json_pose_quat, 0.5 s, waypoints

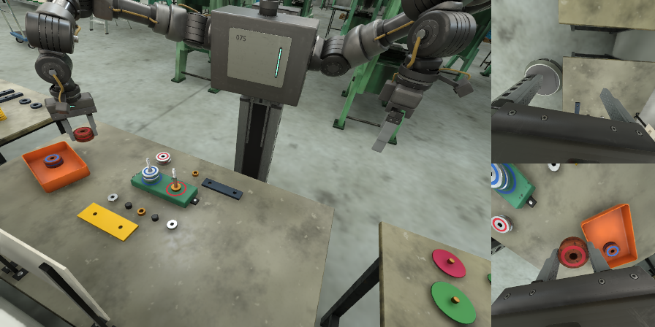R 521 -439 152, 0 0 -100, 80 -60 0, 50. L 440 388 339, 0 0 -100, 96 -28 0, 110. Base. Camera 981 189 612, -74 -16 -65, -29 95 10
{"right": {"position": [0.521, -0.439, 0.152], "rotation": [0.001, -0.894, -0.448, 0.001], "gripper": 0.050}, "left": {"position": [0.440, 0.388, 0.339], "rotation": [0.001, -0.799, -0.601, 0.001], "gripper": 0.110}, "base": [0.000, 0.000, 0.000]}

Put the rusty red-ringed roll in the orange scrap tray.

{"right": {"position": [0.588, -0.514, 0.080], "rotation": [0.001, -0.894, -0.448, 0.000], "gripper": 0.040}, "left": {"position": [0.440, 0.389, 0.338]}}
